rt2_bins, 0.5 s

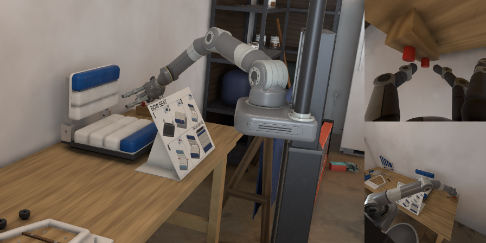R 681 -671 80, 55 -49 -67, 68 73 2, 39, tips 0 -32 175, 30 123 158, 0 30 178, -30 125 157. Base. Camera 136 1715 679, 13 -95 -28, -99 -15 7

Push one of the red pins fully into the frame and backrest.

0 128 128 120 128 128 128 197 128 131 128 128 128 128 128 124 128 128 128 128 128 128 128
